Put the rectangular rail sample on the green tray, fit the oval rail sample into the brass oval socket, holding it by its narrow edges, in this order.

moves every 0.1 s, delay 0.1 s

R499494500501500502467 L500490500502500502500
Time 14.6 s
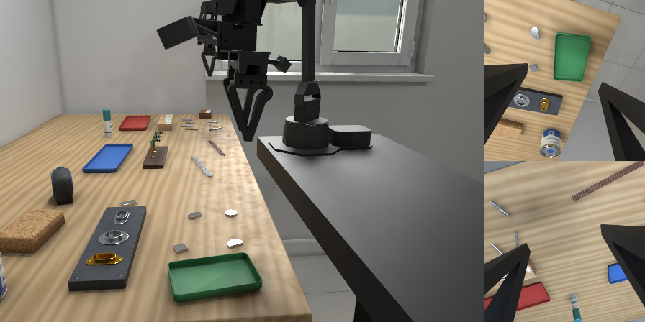C517 R471526584503600498517498401066 L499528381501600499517499401066

R498494492501499503500 L505488495
R496495480502498505500 L513485487503500503500
R492499463501497507500 L524484475
R487500448501495509500 L535480464
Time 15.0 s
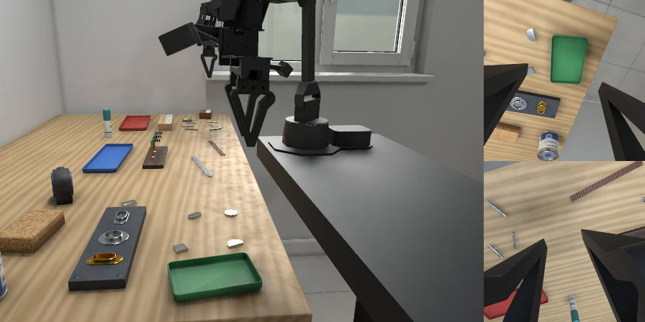C517 R470528580502600498518497402033 L502529379502600498517497401066

R484502437501494511500 L539481459
R484506430500493511500 L537484461
R485508427500493511500 L528486470
R487510425499493511500 L518487481
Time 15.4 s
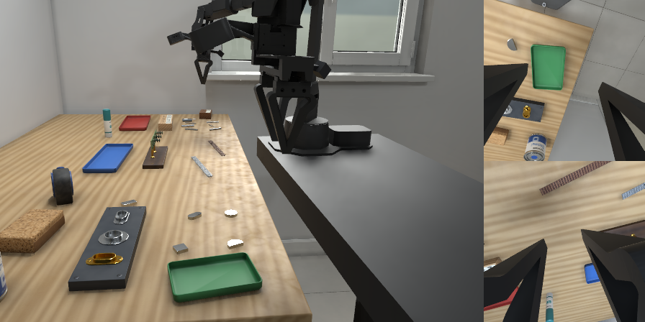C517 R466532561495600497524498403033 L513528368501600499517499401066

R487511425499492511500
R487512425499492511500
R486516426498492509500
R487521427498493507500
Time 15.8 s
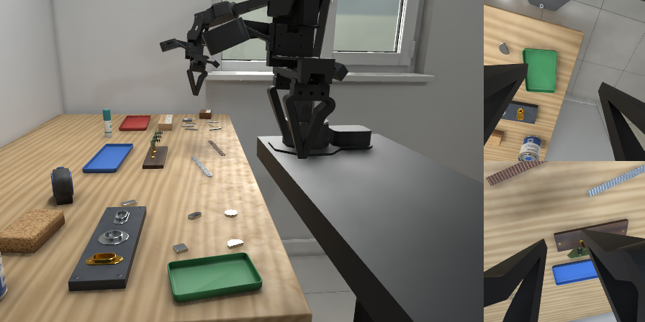C517 R462539539488599494531498405033 L515528366501600499517499401066

R487523427498492506500
R487524426498492506500
R485524426498492506500
R484520427498492507500
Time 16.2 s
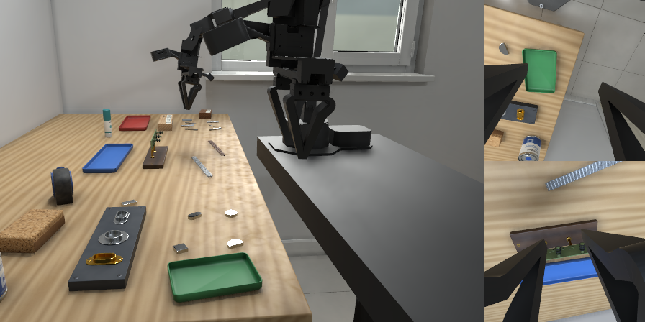C517 R458545517482598491538498407033 L515528366501600499517499401066

R483518427497492508500
R484517426497492508500
R483516425497492509500
R483515424496492509500
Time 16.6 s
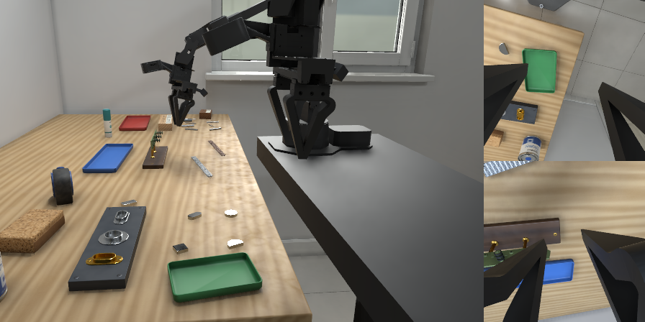C517 R454552496477596487544499410033 L515528366501600499517499401066

R482515423496492509500
R482515423496492509500
R481515423496492509500
R480515422495492509500
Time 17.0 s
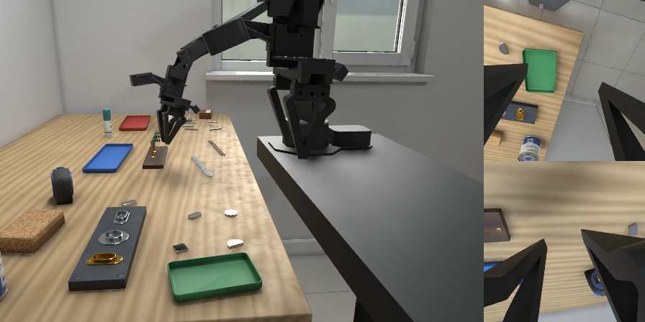C517 R450558474471594482551499414033 L515528366501600499517499401066

R479514422495492509500
R479513423495492509500
R480515429495492508500
R480518437495493508500
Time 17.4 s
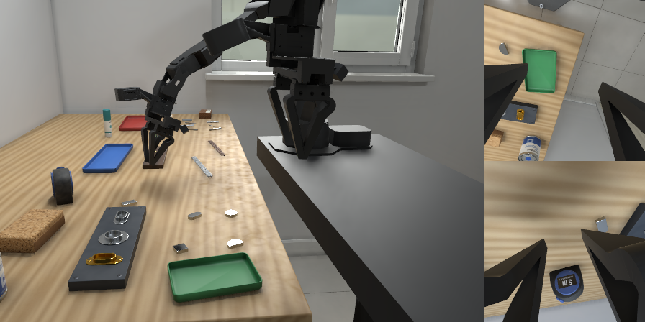C517 R445565452466591476558500418033 L515528366501600499517499401066

R482520451495494507500
R485519466
R489514480497497504500
hold
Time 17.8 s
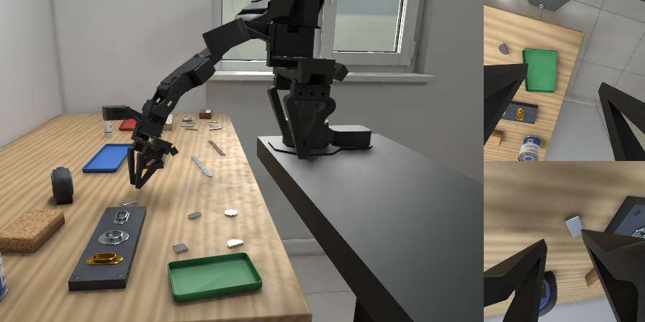C517 R442573441464589471562500421033 L515528366501600499517499401066

R494498492
hold
hold
R495492493498499503500
R495494490498497504500
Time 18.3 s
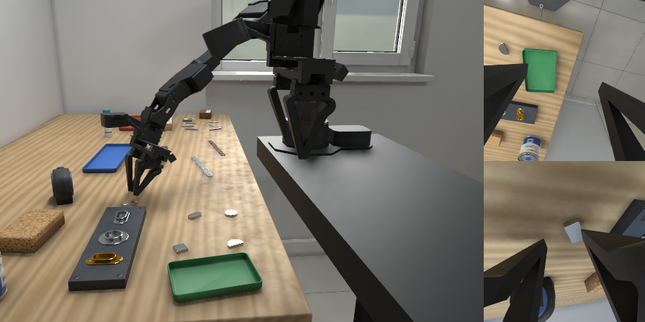C517 R441574440464589471562500422033 L515528366501600499517499401066

R494496487499495505500
R493498484500493505500
R492499484500493505500
R492499485500493505500
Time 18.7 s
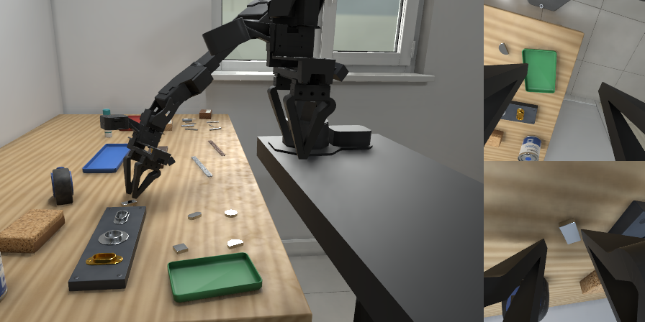C517 R441576438463588470566502425033 L515528366501600499517499401066

R493499486500494505500
R494497489499496504500
hold
hold
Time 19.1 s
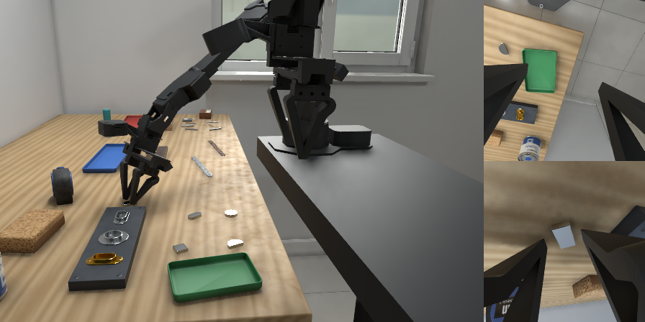C517 R440578436462587469569505428033 L515528366501600499517499401066

hold
R495491494498499502478
hold
hold
hold
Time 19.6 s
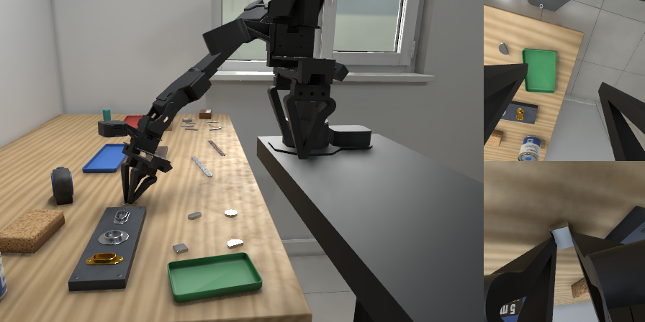C517 R440578435462587469570505429014 L515528366501600499517499401066

hold
R496491495498500502496
R496491495498500502505
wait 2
R494469494497499504490
R494448491496498505500
R503434480495494505500
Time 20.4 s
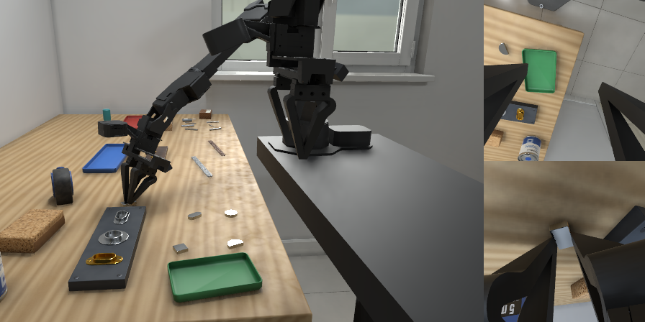C517 R440578435463588469570505429014 L515528366501600499517499401066

R513427465494491505500
R526446452495489504500
R537471444498488502500
R542482440498488501500
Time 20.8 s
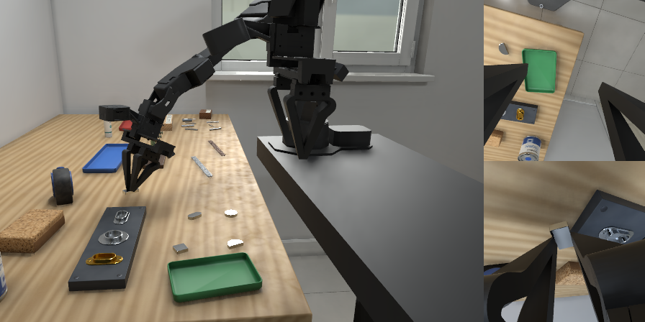C517 R446568428466587466576505435014 L515528366501600499517499401066

R544486438498488501500
R545491438499488501500
R544492438499488501500
R543491437499488501500
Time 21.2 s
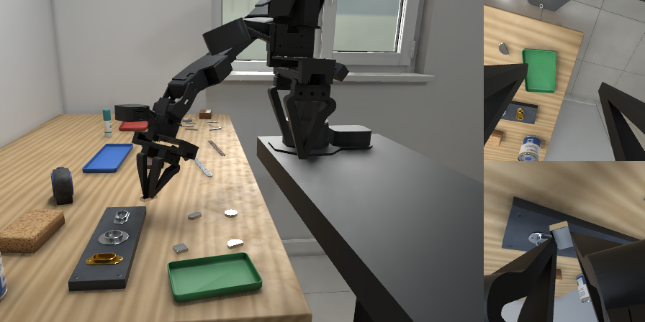C517 R459566411470587462583504445014 L515528366501600499517499401066

R543490437498488501500
R543490438498487501500
R544490438498487501500
R545490439498487501500
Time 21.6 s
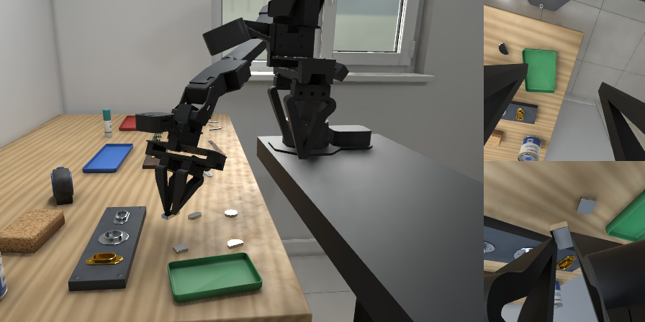C517 R473566394475587458590504456014 L515528366501600499517499401066

R546491440498487501500
R542497444498488501500
R536505450498489501500
R522511461497492501500
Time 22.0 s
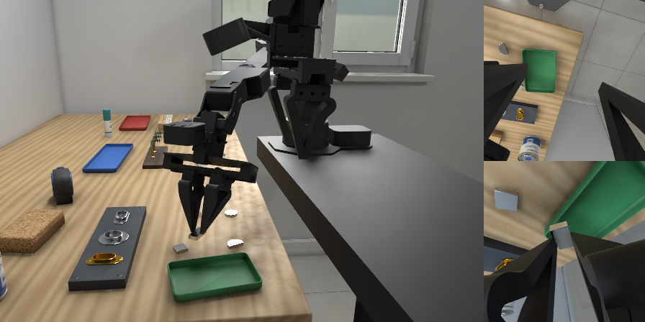C517 R486566377481587456595505468014 L515528366501600499517499401066

R509514474
R500512485497497501500
R498509492498499501500
R497503495
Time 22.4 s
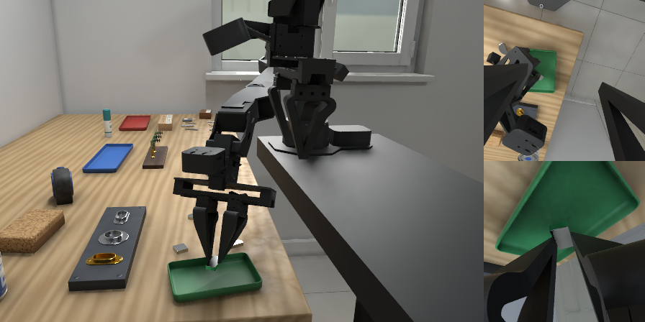C517 R490574370483588455596505474014 L515528366501600499517499401066

R497499495
hold
hold
hold
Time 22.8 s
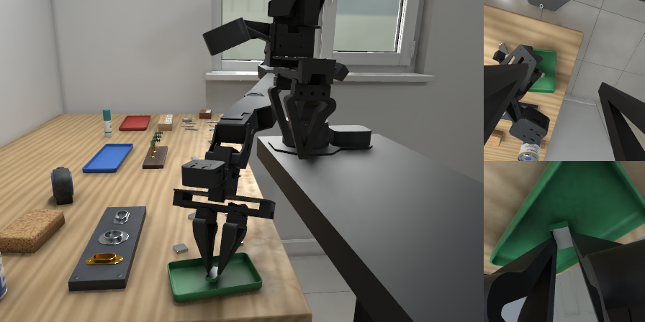C517 R490577370483588455596505474014 L515528366501600499517499401066

hold
R498481494496500501510
R498474493495500502500
R498472493
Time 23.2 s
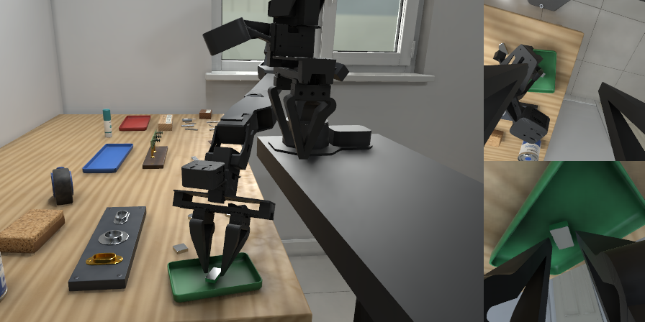C517 R490577370483588455596505474024 L515528366501600499517499401066

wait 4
R498454493494501502509
R498438496493502502500
R495429510495505501500
R491426526497509501500
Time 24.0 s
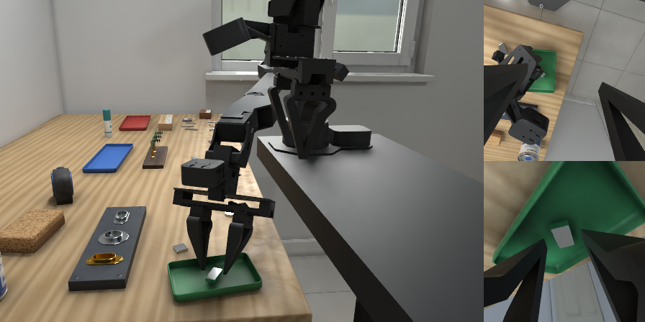C517 R490573371483588455596505472033 L515528366501600499517499401066

R487439544499511500500
R483455555501513500500
R482466561501513499500
R482472564501513499500
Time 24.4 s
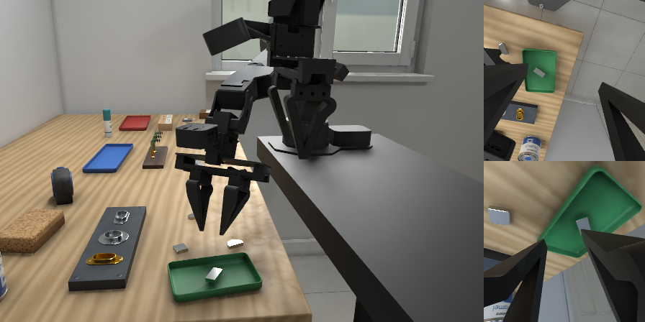C517 R487566387480591463592504461033 L515528365501600499517499401066

R483475565501513499500
R484477565501513499500
R484479564501513499500
R484482563501513499500
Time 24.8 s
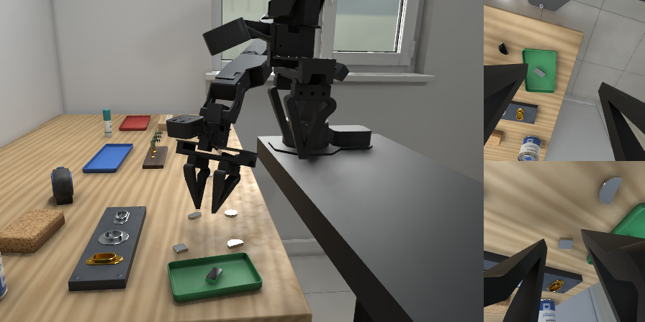C517 R483567407479594472586504449033 L515528365501600499517499401066

R484487556501512499500
R484494546500511499500
R487506528501509498500
R490514513501507498500
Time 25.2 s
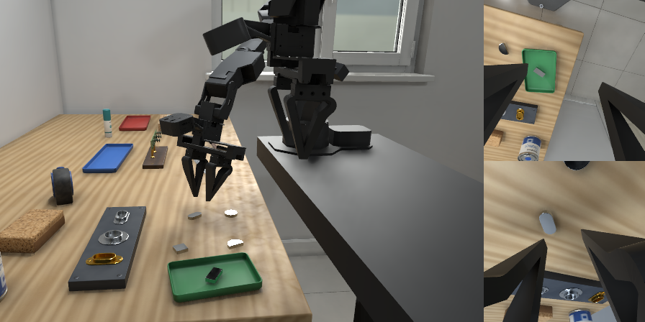C517 R479570423479596479579504439033 L515528365501600499517499401066

R493511502
R497511499
hold
R497498497
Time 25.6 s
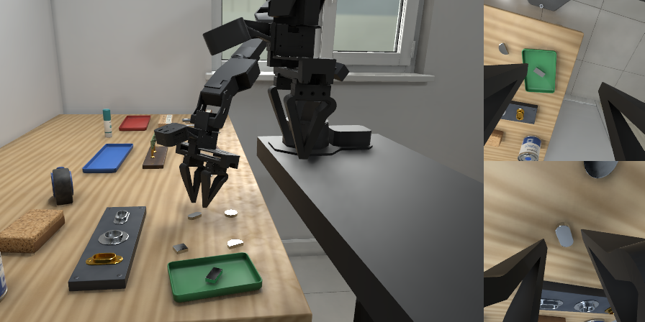C517 R478574425480596481577504437033 L515528365501600499517499401066

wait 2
R495498495499500501500
R493502493500499501500
R491504491
R490504490
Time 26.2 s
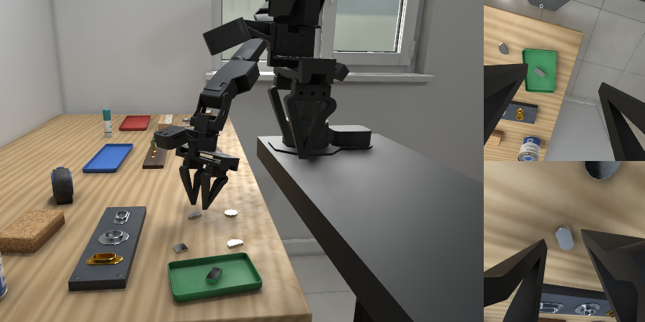C517 R477575424480596482577504437033 L515528365501600499517499401066

R490503491499499501500
R491501492
R492498493
R494496494
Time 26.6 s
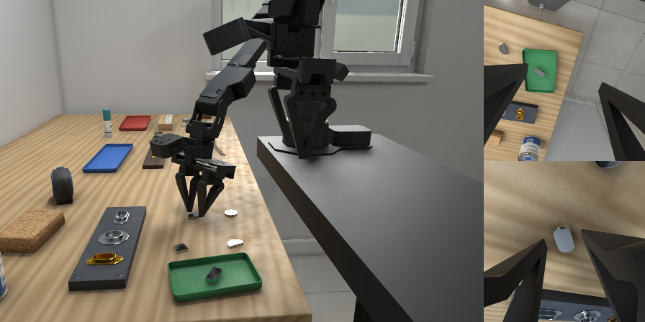C517 R476578423481597483578504438033 L515528365501600499517499401066

hold
hold
R496494495499500501479
hold
hold
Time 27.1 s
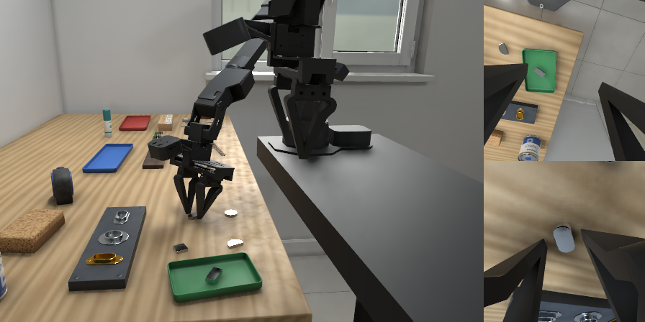C517 R475579422481597483578505438016 L515528365501600499517499401066

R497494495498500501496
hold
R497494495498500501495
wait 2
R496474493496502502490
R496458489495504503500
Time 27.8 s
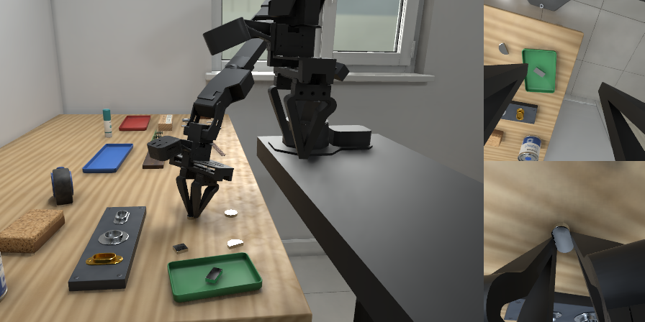C517 R475579422481597483578505438014 L515528365501600499517499401066

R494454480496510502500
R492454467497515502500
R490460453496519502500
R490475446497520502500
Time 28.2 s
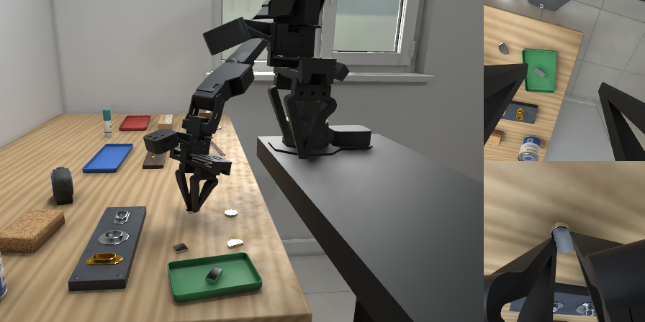C517 R474571418479597485570504429015 L515528365501600499517499401066

R491495447498520501500
R491506452498518501500
R492513463498515501500
R492516475497511502500
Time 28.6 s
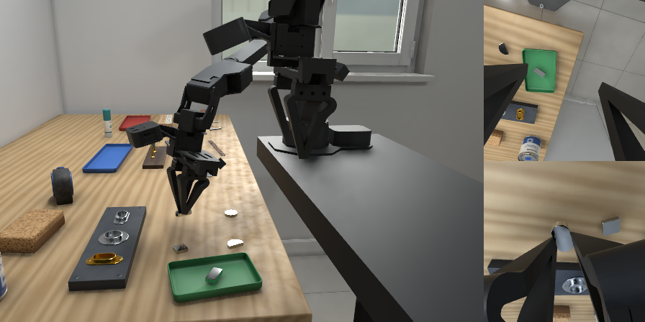C517 R471572402476596489552503414014 L515528365501600499517499401066

R494514486498506502500
R496511493498503501500
R497505494
R498500494
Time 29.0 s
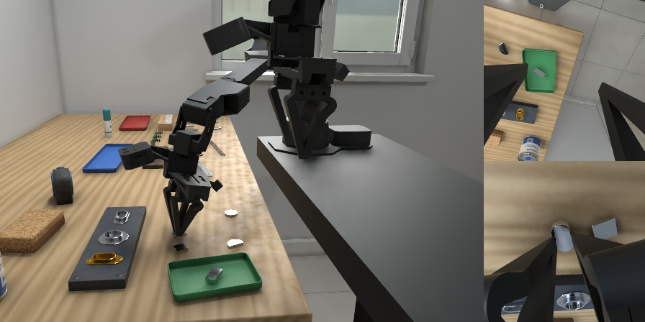C517 R471578400475596491547503412014 L515528365501600499517499401066

R498497494498500501500
R498497495
hold
hold
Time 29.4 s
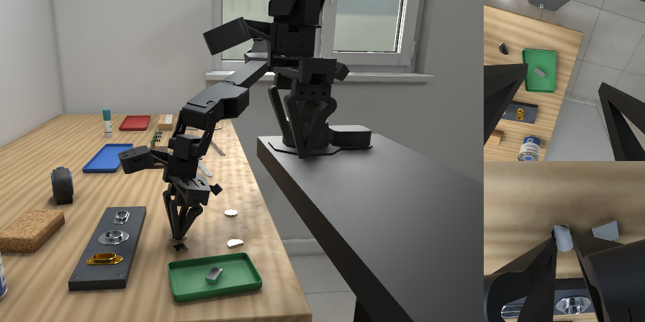C517 R470578400475596490547503412014 L515528365501600499517499401066

R498488495497500501510
R497480494496500502500
R497478494
R497477494
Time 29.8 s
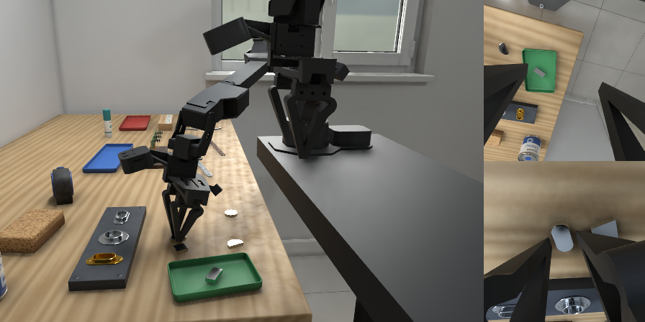C517 R470578400475596490547503412024 L515528365501600499517499401066

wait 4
R498461491495501503500 L500487500502501503467
R500444492494502503500 L498490501
R500429500494504503500 L492500507501499504500
R499419512493505504500 L483512514500498505500
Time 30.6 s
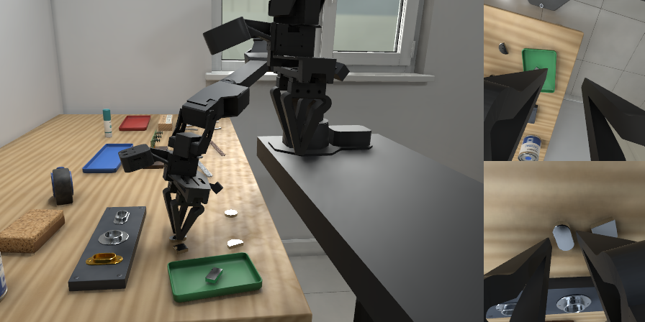C517 R471575400475597491545504411024 L515528365500600499517499401033

R500421528493505504500 L473524524500496507500
R502434545494505503500 L464532531499495510500
R503447557495505503500 L459534535500494512500
R505456563495506503500 L456534537500494514500
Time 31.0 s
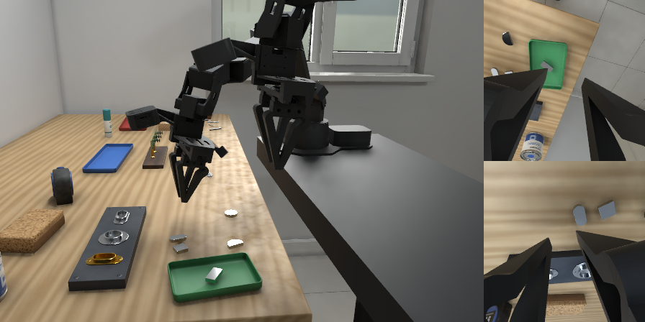C517 R472561411474596491541502409024 L506538372493600497522498403033

R507462566496506503500 L454535538500494514500
R509465567496506503500 L453535538500493514500
R509468565496506503500 L451535539499493514500
R509471562496505503500 L451534540499493514500
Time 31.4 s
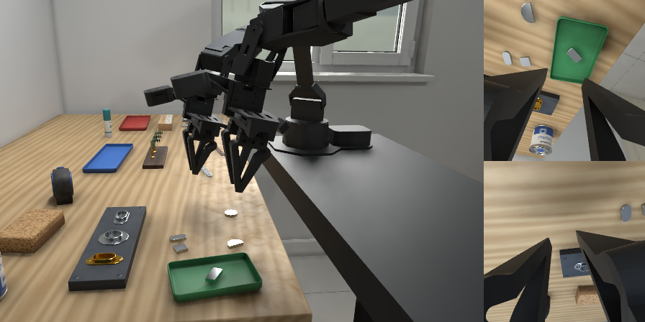C517 R475556432473596493535503406024 L493550382481598494530500405033

R507474554496504503500 L452533540498494514500
R505477544496503503500 L454533539498494514500
R502479529 L459533536498494513500
L465532531498495512500
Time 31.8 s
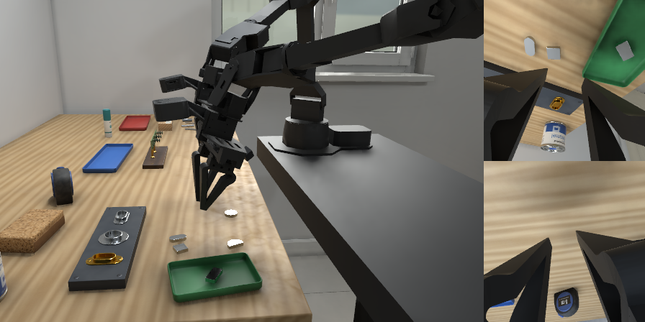C517 R477553447473596494531502405024 L479562393469594488537501407033

L474528524499496510500
R499485502497500502500 L482522519500497509500
L488511513
L492502510
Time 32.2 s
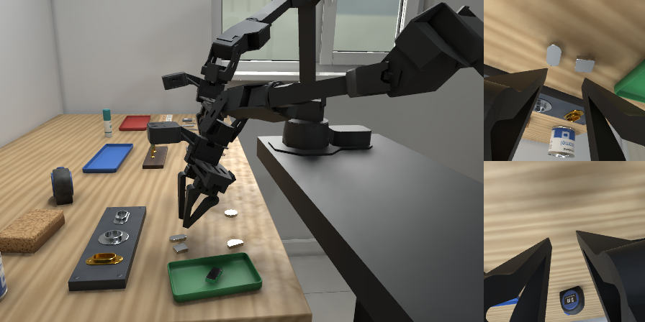C517 R477553448473596494531502405024 L473573398463591484541501409033

hold
hold
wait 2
L494494504502499502500
L492498503502498502500
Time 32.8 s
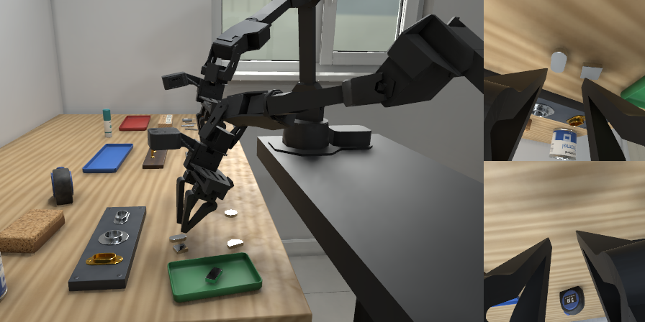C517 R477553449473596494531502405024 L473574398462591484541501409033

L490502503501497502500
L489503503501496502500
L488502503
L489500504502497502500
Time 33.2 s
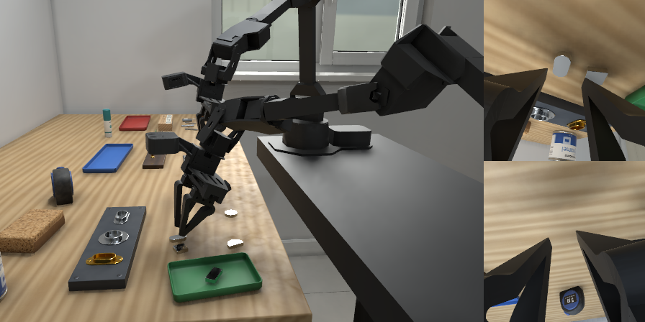C517 R477553449473596494531502405024 L471577399462591483544501410033

L491497503
hold
hold
hold
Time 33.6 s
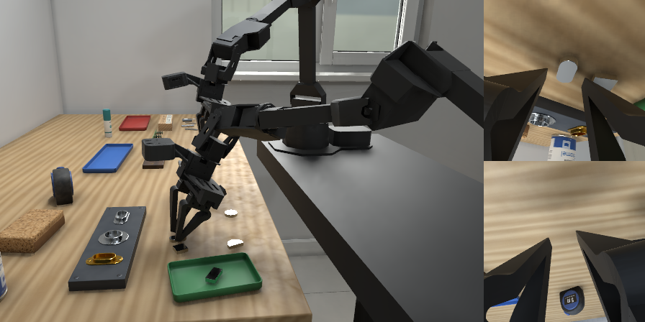C517 R477553449473596494531502405024 L470579399462591483544502410033

hold
L496493502501499501500
L497494501
hold
hold
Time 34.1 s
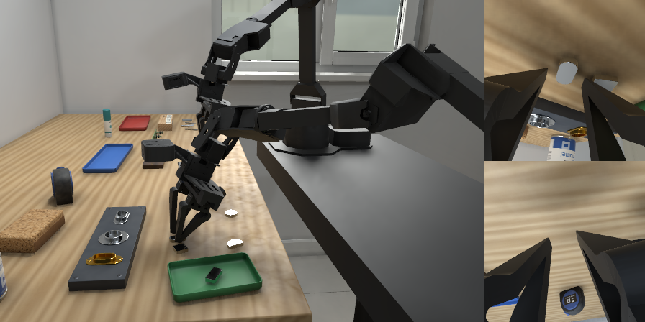C517 R477553449473596494531502405024 L470579399462591482545501411033

hold
L497493501501500501478
hold
hold
hold
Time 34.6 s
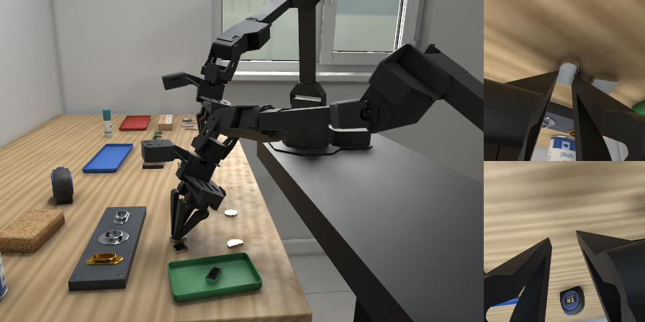C517 R477553449473596494531503405024 L470579399462591482545501411014

L497493501501500501496
L498493501501500501505
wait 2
L496473502503501503490
L494454502505502504500
L488439496507506505500
L480427489510509506500
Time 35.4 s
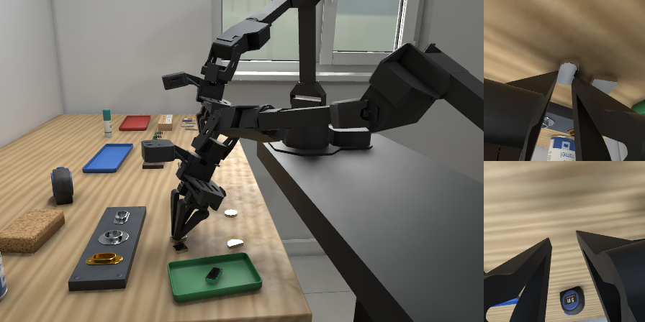C517 R477553449473596494531503405024 L470579399463591482544500410014

L469428478512511508500
L462440467512512508500
L456454459512512507500
L455464456511512506500
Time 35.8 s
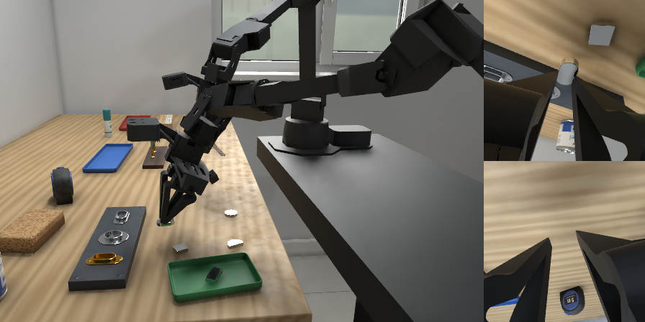C517 R477553449473596494531503405024 L463567392459591494532508406014

L457480457510510505500
L462494463508509503500
L468497475507507503500
L474494487506505504500
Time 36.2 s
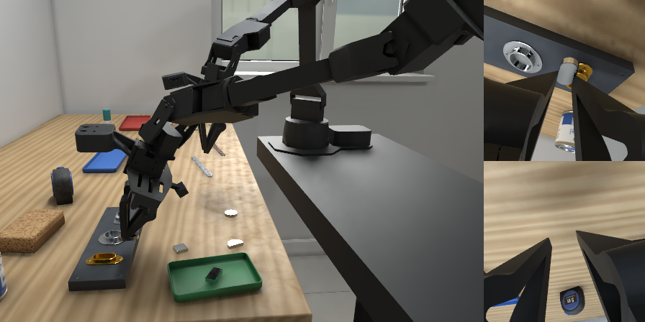C517 R477553449473596494531503405024 L451569379458591505520515403014

L482494496
hold
hold
hold
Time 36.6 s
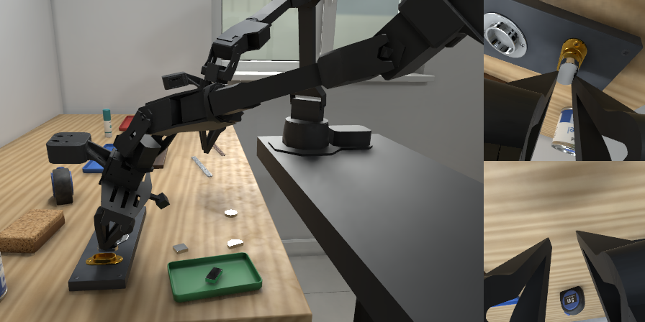C517 R477553449473596494531503405024 L447570376458590509517518403014

hold
L492492503502501503500
L491495503503501503500
L490498502
L491499501502500502500
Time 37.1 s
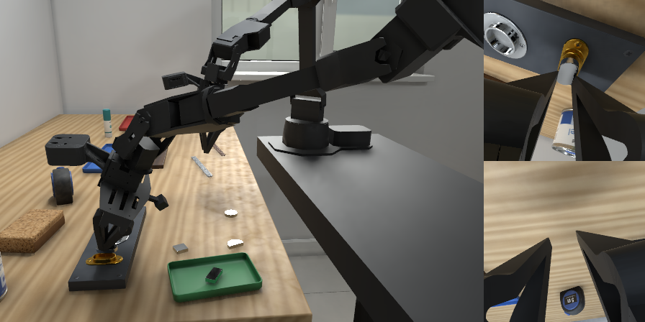C517 R477552449473596494531503405024 L447570376457590510517519403014

L493499501
L494497501499500501500
L495496502495500501500
L496497501491500501500
